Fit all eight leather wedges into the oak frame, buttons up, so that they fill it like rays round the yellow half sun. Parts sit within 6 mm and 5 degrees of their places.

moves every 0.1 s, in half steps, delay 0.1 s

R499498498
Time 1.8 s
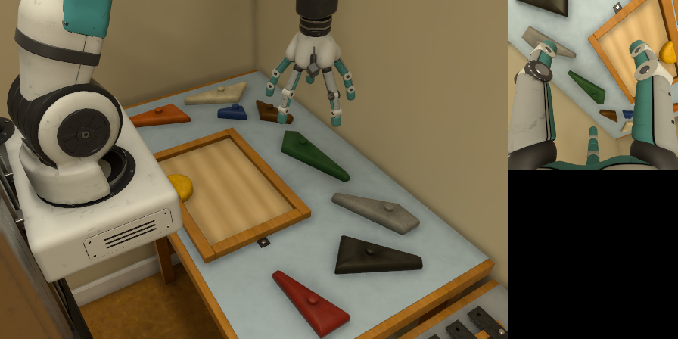C540 R527624452500600500450500587158t500410647i585472647m553573647r447573647l415472647e465500399

B499503500
B496510500
B491519500
B487529500
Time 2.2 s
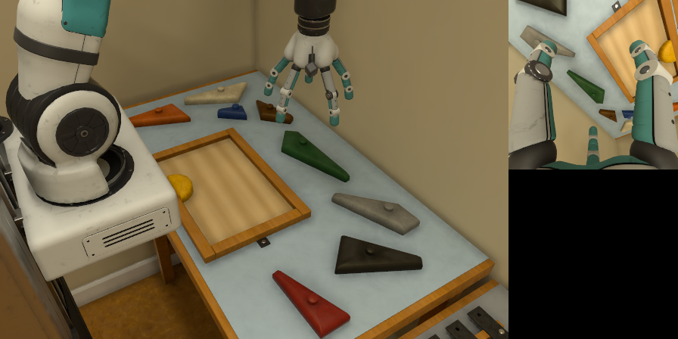C540 R526624453500600500450500587158t500410647i585472647m553573647r447573647l415472647e463500400

B484537500
B482543500
B481546500
B480547499
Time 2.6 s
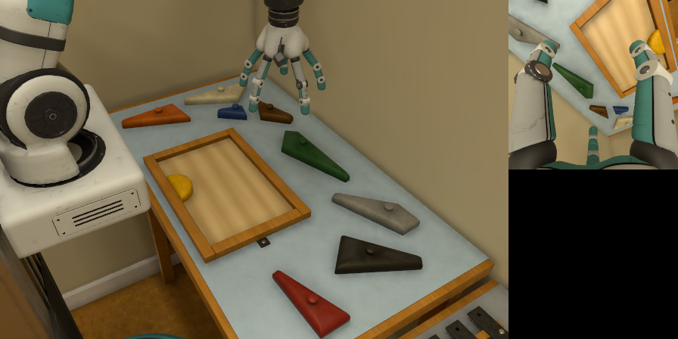C540 R511624464500600500450500587158t500410647i585472647m553573647r447573647l415472647e450500409

B480545499
B482542500
R501498494 B484537500
B487529500
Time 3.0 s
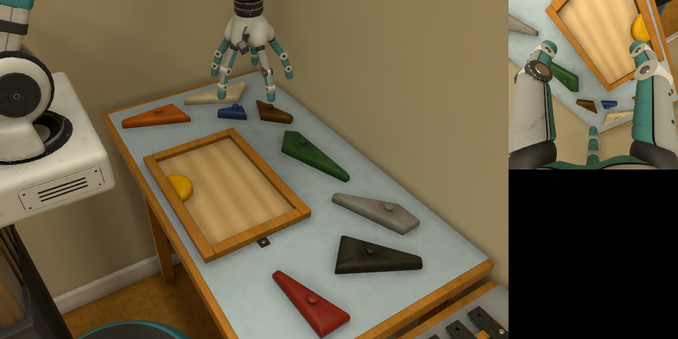C540 R494623477500600500450500587158t500410647i585472647m553573647r447573647l415472647e434500422

B491520500
B496511500
hold
hold
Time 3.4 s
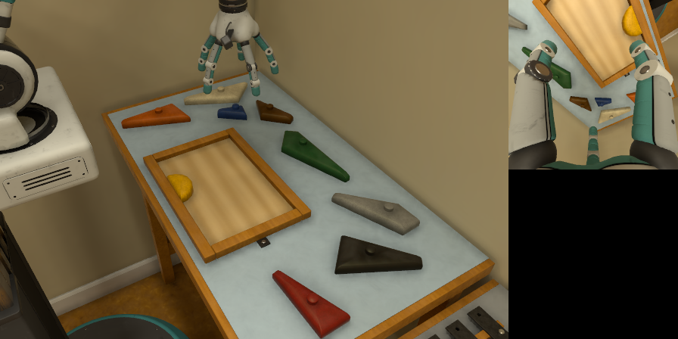C540 R488623481500600500450501587158t500410647i585472647m553573647r447573647l415472647e426500428

hold
hold
R497498497
R502502482500502500500t500504500i496501500m498497500r502497500l504501500
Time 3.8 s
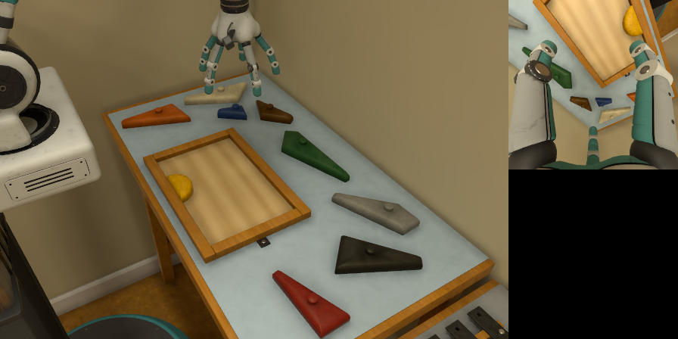C540 R489624481500600500450500587158t500410647i585472647m553573647r447573647l415472647e426501428

R510508465t500507500i493502500m496494500r504494500l507502500
R517516444500504500500t500510500i491503500m494492500r506492500l509503500
R523520427500506500500t500510500i491503500m494492500r506492500l509503500
R527524412500508500500t500508500i491503500m494492500r506492500l510503500
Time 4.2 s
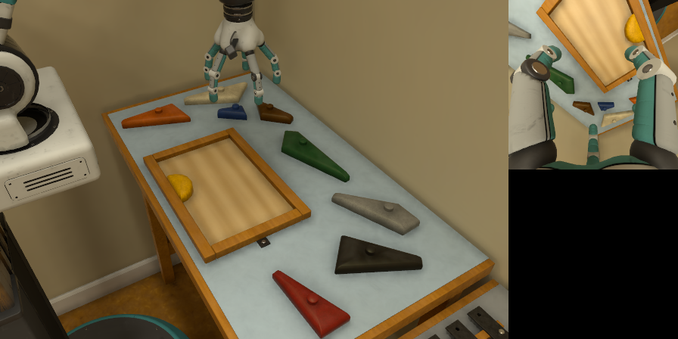C540 R491626473500600499452500588145t500420647i577475647m547565647r453565647l423475647e427500426

R529528404500510498500t500506500i490503500m494492500r506492500l510503500
R530530400500510498500t500505500i490504500m494491500r506491500l510504500
R530528398500508500500t500506500i490504500m494491500r506491500l510504500
R530530398500508500500t500507500i490503500m493491500r506491500l510504500
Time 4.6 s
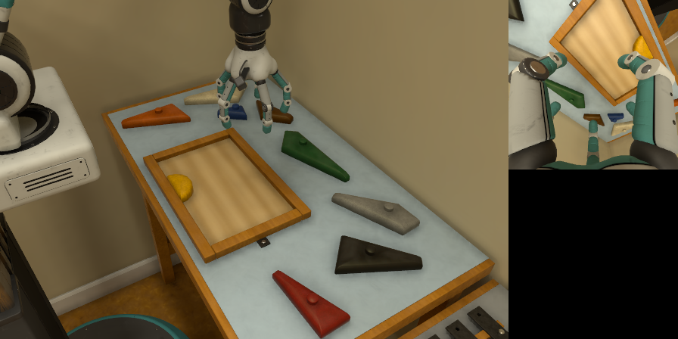C540 R498633453500600500458500591122t500428647i565479647m540555647r460555647l436479647e430500421

R532530399498510500500t500507500i489503500m493491500r507491500l511503500
R530530398498510500500t500508500i489503500m493491500r507491500l511503500
R530530400499508498500t500508500i489504500m493491500r507491500l511503500
R530530400499508498500t500509500i489504500m493491500r507491500l511504500
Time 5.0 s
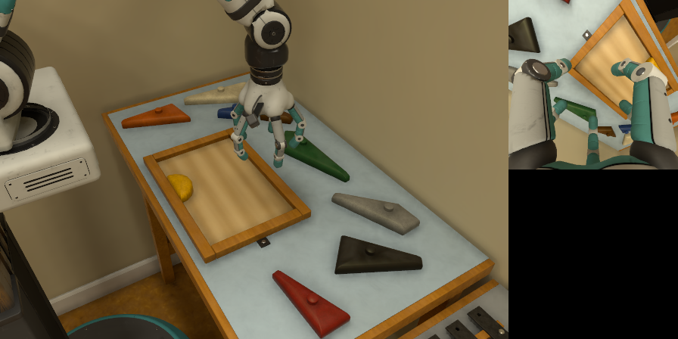C540 R504638435499600500464499593101t500436647i553482647m533545647r467545647l447483647e436502415

R530530400498510500500t500508500i489504500m493491500r507491500l511504500
R530530398498510500500t500509500i489503500m493491500r507491500l511504500
R531530401498508500500t500510500i489503500m493490500r507490500l511503500
R530530400500508498500t500511500i494502500m497495500r504495500l506502500
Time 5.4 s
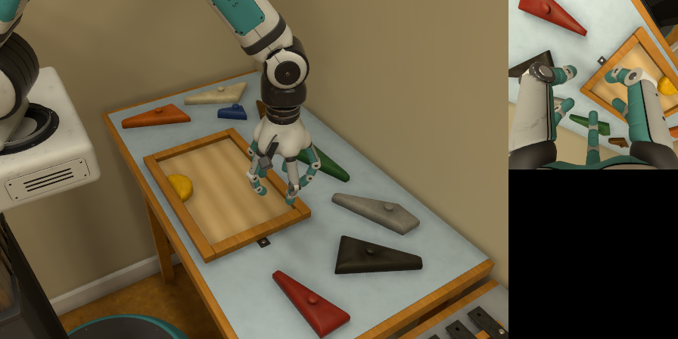C540 R512646411500600500471500596073t500449647i539487647m524533647r476533647l461488647e444506408

R529532402500510498500t500511499i494502499m497495499r503495499l506502499
R529536402498510500500t500511499i496502499m498496499r503496499
R529542404498508500500t500506500r502497500
R527550410498508500500t500505500i498501500
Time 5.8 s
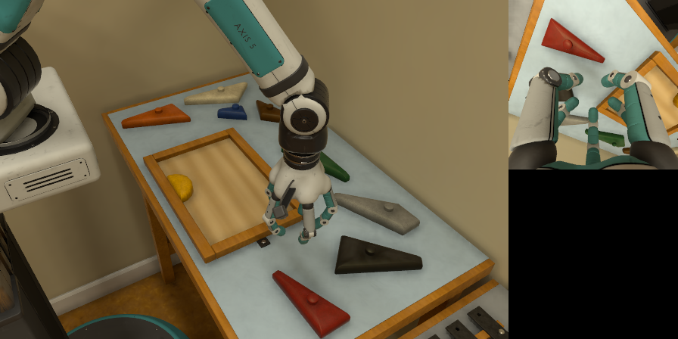C540 R519654390499600500477499597053t500463646i532490646m520527646r480527646l468490646e453512399

R526556416499508498500t500502500i500499500m500501500
R520560433499506498500t500505498i493502498m495494498r505494497l507502498
R514562450498504500500t500501500i499500500m499500500r500500499l501500500
R506552473t500502500i498501500m499498500r502498499l502501500
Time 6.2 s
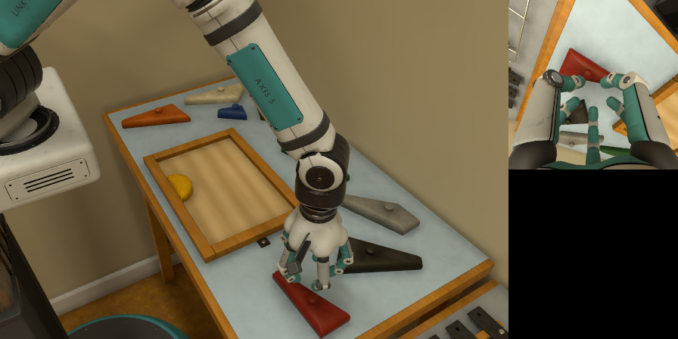C540 R524665375500600501482499598048t500466646i530490646m519525646r482525646l470490646e462522389

R503538488t500506498i492503497m496494497r505494497l507502497
R499520498500502498500t500499501i501500501m501501501r499501501l499500501
Rt500499501i504499501m502503501r497504502l496499501
hold
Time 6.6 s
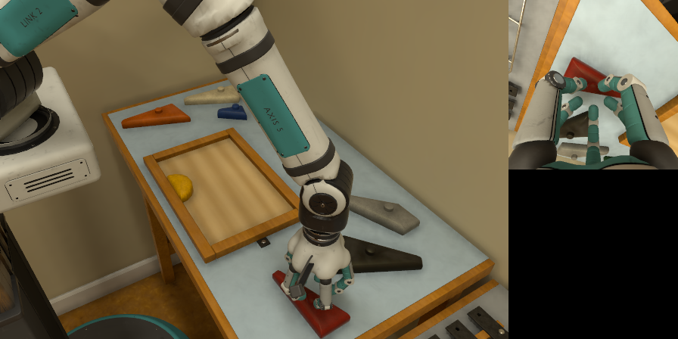C540 R525674371500600500483500599041t500469646i526492645m516522645r484522645l474491645e467529386

hold
Rr499501500
hold
R496496499
hold
R496496501
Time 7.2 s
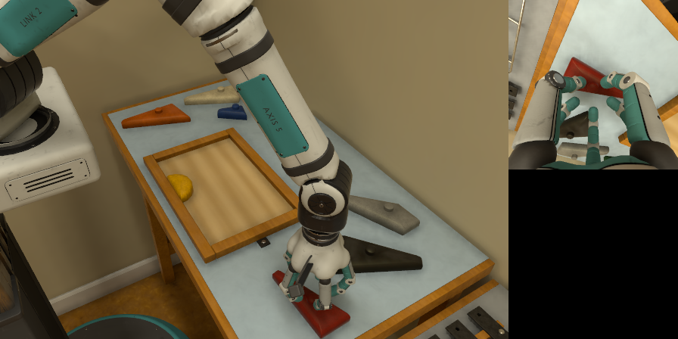C540 R525674371500600500483500599048t500468647i530490646m519525646r481526646l469490646e466529386

hold
hold
hold
R500510500t500503500i497501500m498498500r502497500l503501500
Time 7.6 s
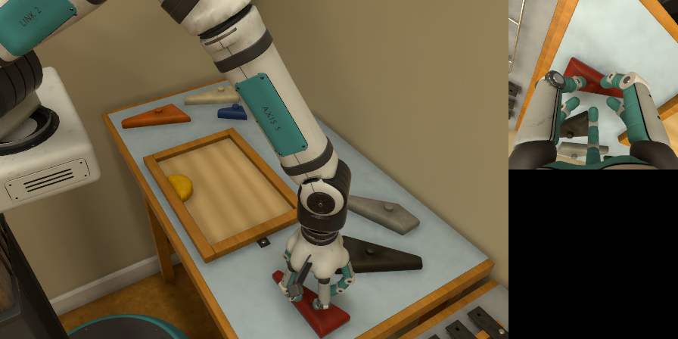C540 R525674371500600500483500599048t500468647i530490646m519525646r481526646l469490646e466528386

R502520499t500505500i496501500m497497500r503496500l504501500
R500528500t500505500i496501500
R498526500t500505500i496501500m498496500r503496500l504501500
R498520500t500505500i496501500m498496500r503496500l504501500
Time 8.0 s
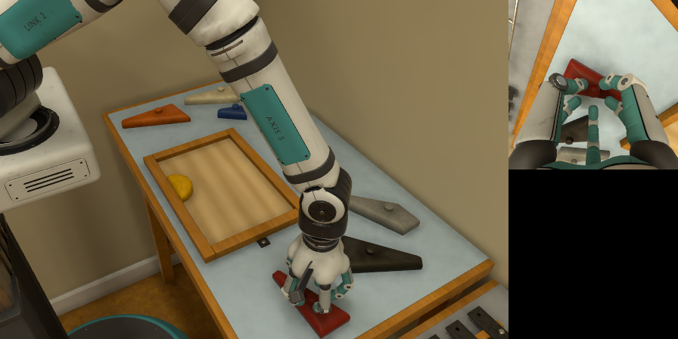C540 R525677371500600500483500599040t500473647i527491646m516523646r484523646l472491646e468531386

R498510500t500505500i496501500m498496500r503496500l504501500
Rt500505500i496502500m497497500r503496500l504501500
Rt500505500i496502500m497497500r503496500l504501500
Rt500505500i495502500m497497500r503496500l504502500
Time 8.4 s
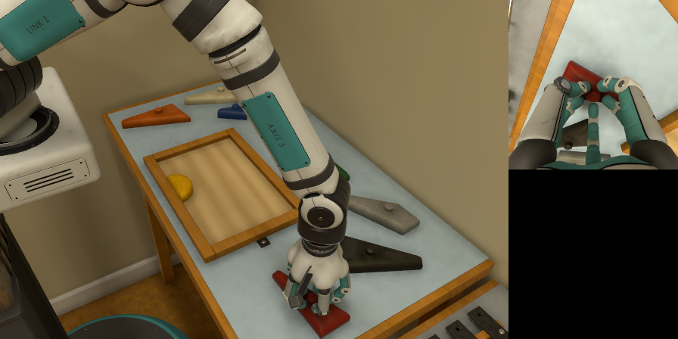C540 R525680371500600500483500599028t500480646i522493647m514519646r487518647l477492646e470533385

Rt500505500i495501500m497496500r503496500l504502500
Rt500505500i495501500m497496500r503496500l504502500
R498502501t500499500i495501500m497496500r503495500l505501500
Ri495502500m501500500r500499499l505501500
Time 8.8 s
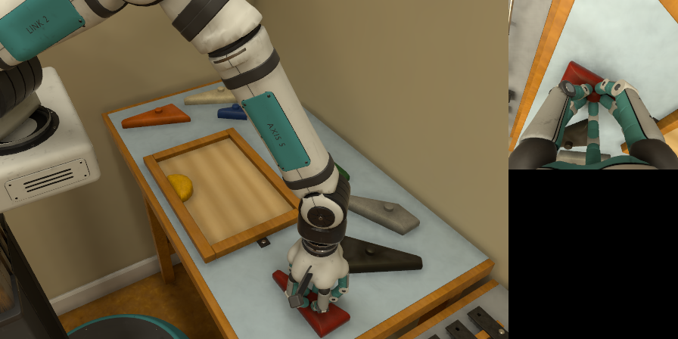C540 R525680371500600500483500599019t500484647i517494647m511515647r490515648l482494647e470533385

Ri500500499m500501500l505501500
Rt500502499i497502498m499498499r503497498l501501499
Rt500511495i485505491m491488492r510486492l513504492
Rt500519489i473509482m483478483r517477482l524508483
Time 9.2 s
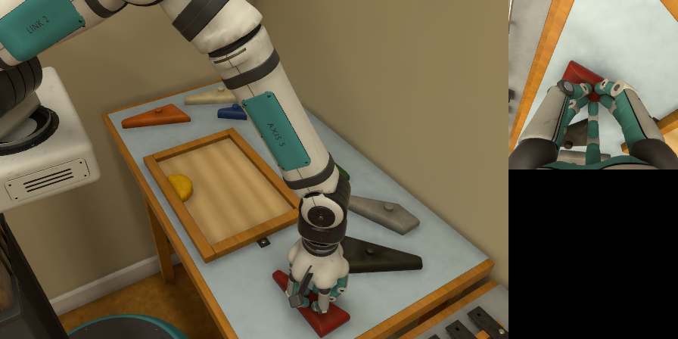C540 R525680371500600500483500599019t500483646i517494647m511515647r490513647l485495647e470533385

Rt500523485i466511474m480473476r521472474l530510476
Ri467511475
Ri468511475m481474477
R496496499
R496478499
R496456501t500520487i471510478m483477480r519475477l526509480
R490438508t500515491i476508484m487481486r516480484l521507486
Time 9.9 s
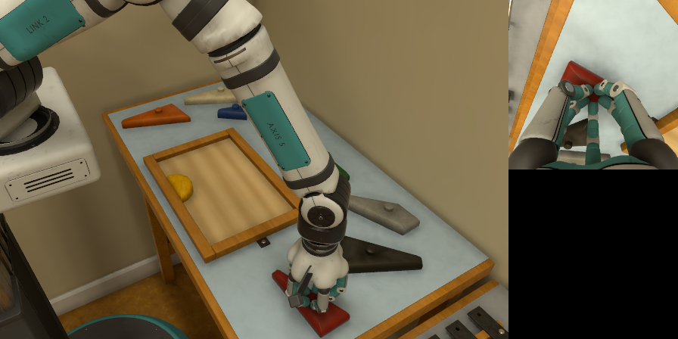C540 R525679371500600500483500599015t500485646i515495646m510513646r491512646l486495645e469532385

R478434522t500510493i483506488m490487489r511485487
R454448547t500513491i480507485m488484486r513482484l518506486
R504514493t500496503i504499503m503504504r498502503l495499504
Rt500498504i502500504m502502505r499501504l497500505
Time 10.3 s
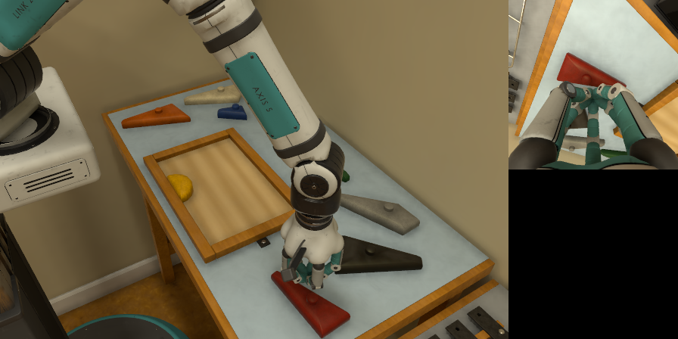C540 R521667376500600500483500599002t500490643i508497643m505507642r495507643l492497642e462522389

Ri500500503m501501504r500500503
Rt500504501i497501501m498497501r503496500l503501501
R496498501t500506499i494502499m496495499r505493501l505502499
Rt500507499i492503501m495494501l507502501
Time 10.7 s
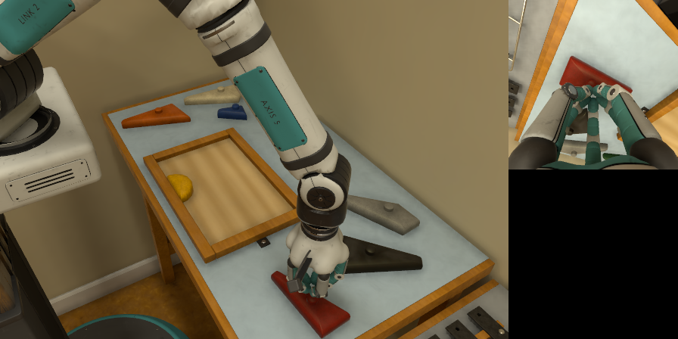C540 R524672372500600500483500599009t500487647i511496647m508510648r493509648l489496647e465527387

Rt500500499i498501500m499500499r502498499l499500499
R500494500t500496498i505499497m502503497r496506497l496499498
R500492498t500490500i508497496m506508499r495507496l491497498
Rt500490499i512496499m506508498r491512499l490497499
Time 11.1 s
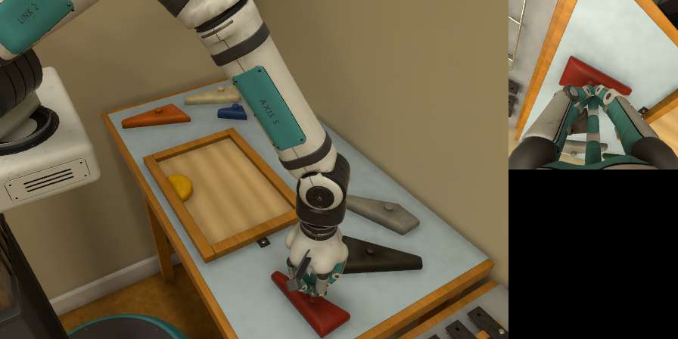C540 R524671372500600500483500599009t500487648i510497649m507510648r493509650l489496648e465527387

R499502496t500490499i512496500m507509499r493510498l489497500
R500508498t500491499i512496500m507509499r493509499l489497500
R500512498t500491500i510497500m507509500r494508499l489497500
R498512500499500498500i507498500
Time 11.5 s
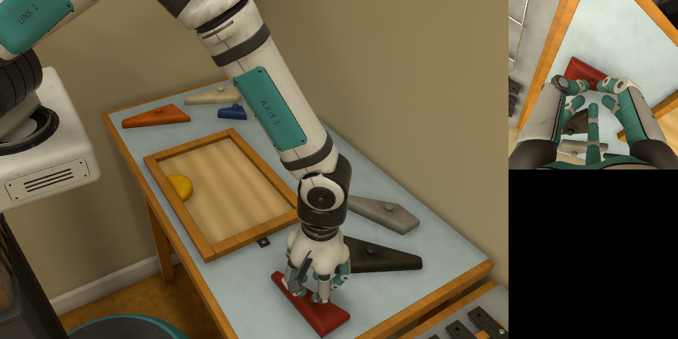C540 R525672371500600500483500599034t500474646i523492647m514520646r485520647l477493647e465527386

R498508500m502503500
hold
R498500500
hold
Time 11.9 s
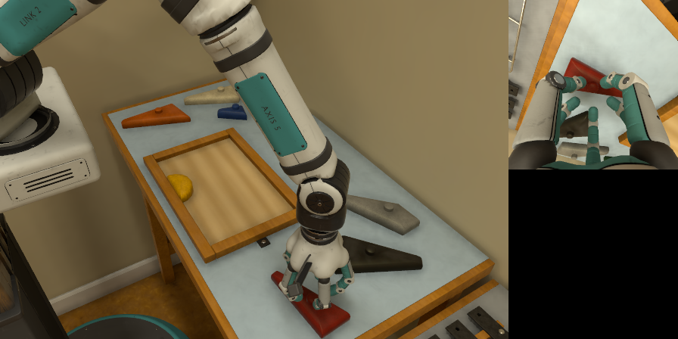C540 R525674371501600500483500599048t500468647i530490647m519525646r481526647l470491647e466528386

hold
R498508500t500503500i497501500m499498500r502498500l502500500
R498518500t500506500i495502500m497496500r503496500l505501500
R498526500i495502500r503496500
R498526500500500500500t500506500i495502500m497496500r503495500l505502500
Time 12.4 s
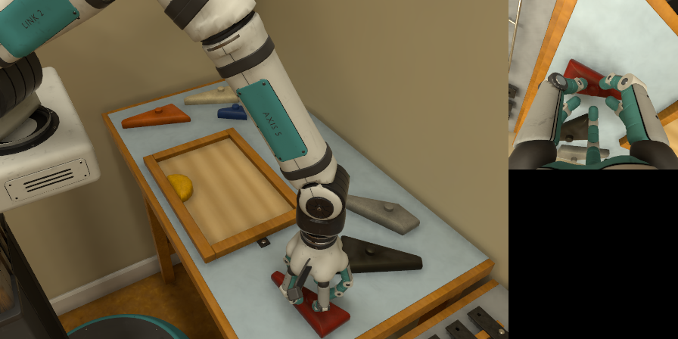C540 R525677371501600500483500599041t500472647i527491647m517523647r483524647l472491647e467530386

R498520500t500506500i495502500m497496500r503495500l505502500
R498510500t500506500i495502500m497496500r503495500l505502500
R498502500t500506500i494501500m497496500r504495500l505501500
Rt500505500i494501500m497496500r504495500l505501500
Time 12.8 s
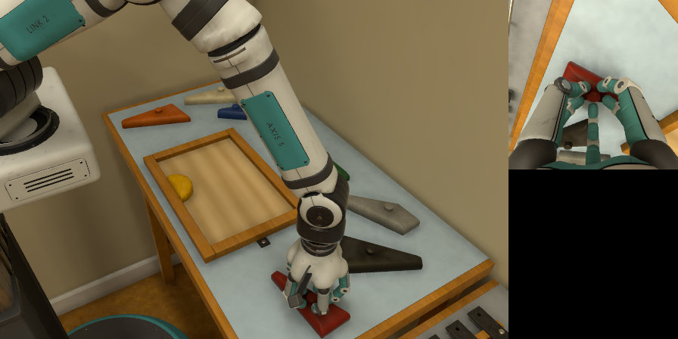C540 R525680371501600500483500599028t500480647i521493647m514519646r486518647l478493647e469533385

Rt500506500i494502500m497496500r504495500l505502500
Rt500506500i494502500m497496500r504495500l505502500
Rt500500499i494502499m497496500r501499499l505502500
Rt500499499i499500499m500500499l506502500
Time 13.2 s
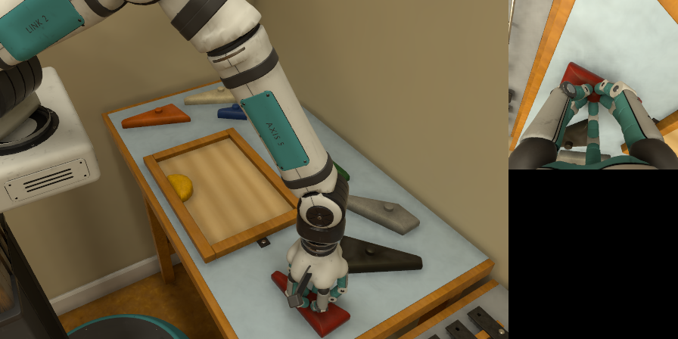C540 R525680371501600500483501599019t500485648i516495648m511515647r489515648l483495647e469533385

Rt500503499i496501498m499498499r503496498l502500499
Rt500513495i484506491m491489493r510486492l513504492
Rt500521488i472510481m484478483r517477483l523508483
Rt500526483i465512472m480472475r521471474l531510475
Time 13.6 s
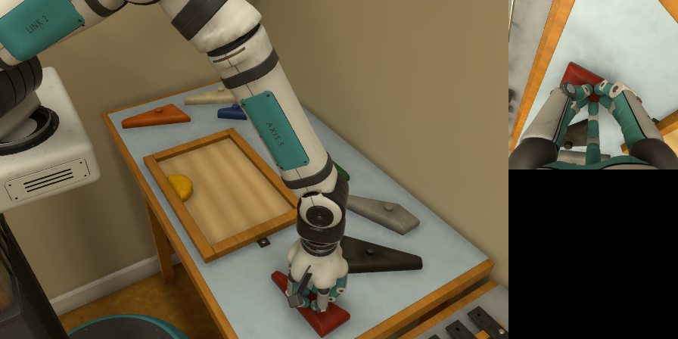C540 R525680371501600500483501599016t500486647i515495647m510514646r490513647l486495646e469533385

Ri466511473
Rt500524483m481473476
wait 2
R496480501
R495458503
R489438510t500522486i470510477m483475479r519474478l527509480
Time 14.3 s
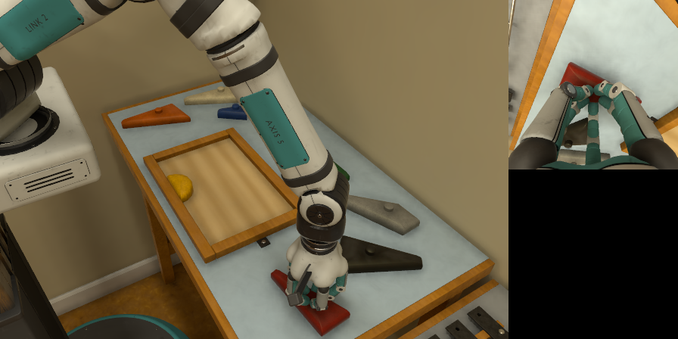C540 R525678371501600500483500599015t500487646i514495647m510514646r490513647l486496646e469532385

R477434521t500517490i475508483m486480485r516479484l521507486
R452448546500502500500t500519488i472509480m484477482r518476481l524508483
R425468573t500522486i469510477m483475479r519474478l527508480
R412486588500504500500t500524484i467511474m481473476r521472474l530509477
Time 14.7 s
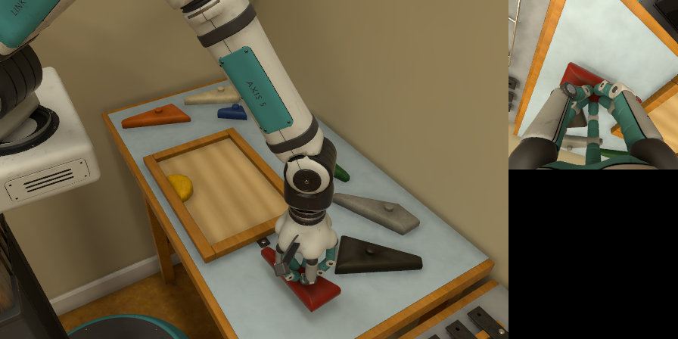C540 R518667378501600500484500599016t500486647i514495647m510514646r490513647l486496646e461522389

R406494593
R404500593500504500500
R404500593501504502500
R404500593501504502500t500522486i470511477m483475479r519474478l527508480
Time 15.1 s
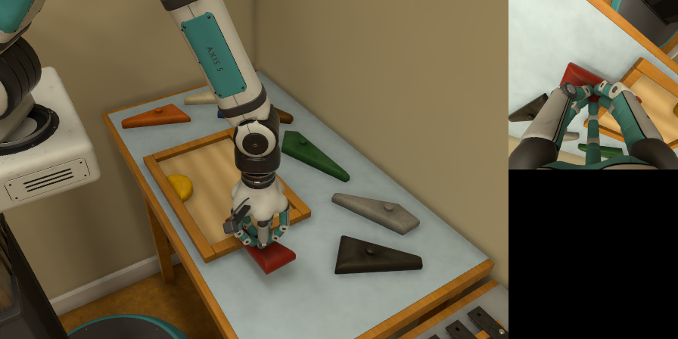C540 R498666397501600499487501599015t500487646i514495647m510514646r491513647l486496646e453512399

R406500593t500523485i468511475m482474477r520473476l528509478
R410504588502502500500t500524484i467512474m481473476r521472474l529509477
R418510579502504500500
R442518556m481473475
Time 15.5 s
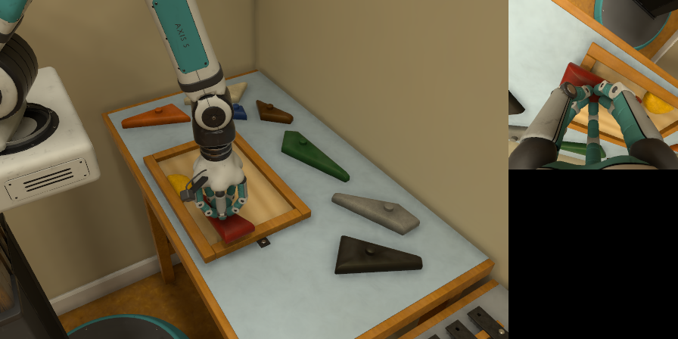C540 R479667417501600499489501599015t500487646i514495647m510514646r491513647l486496646e447508411

R466524533
R485520513
Rt500519489i474510481m485478483r517477482l523507484
Rt500517490i475509483m486479485r516479484l521507486
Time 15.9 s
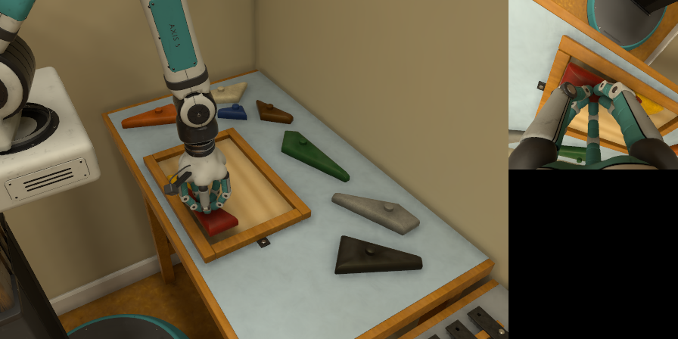C540 R472671423501600499490501600015t500487646i514495647m510514646r491513647l486496646e448509417

Rm486479484r516479483
hold
hold
hold
hold
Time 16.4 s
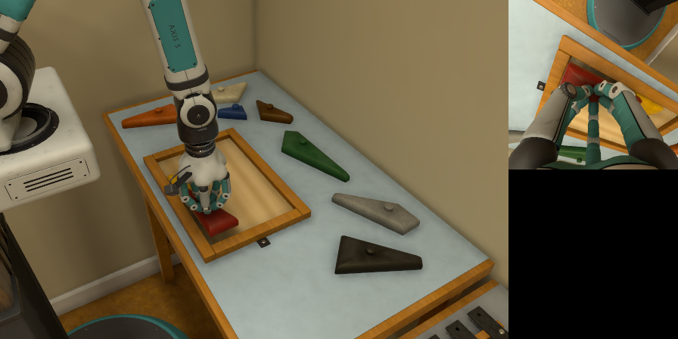C540 R472671423500600500490500600016t500486647i514495647m510514647r491514647l486496646e448509417

R500500498
hold
R499498498
Ri475510483
R499500498500502500500
R501504496500504500500
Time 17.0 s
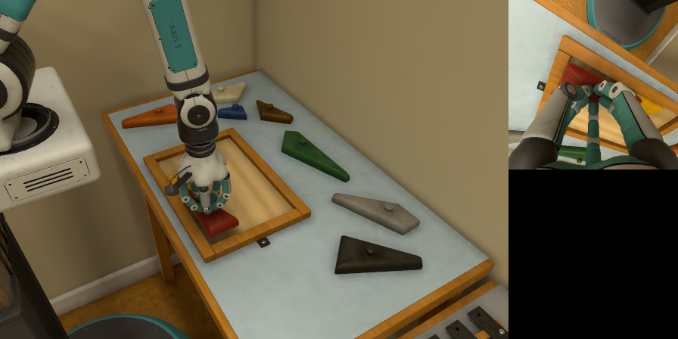C540 R472671423500600500490500600016t500486647i514495647m510514647r491514647l486496646e448509417

R501508496
R501512496
R499516498
R499518498
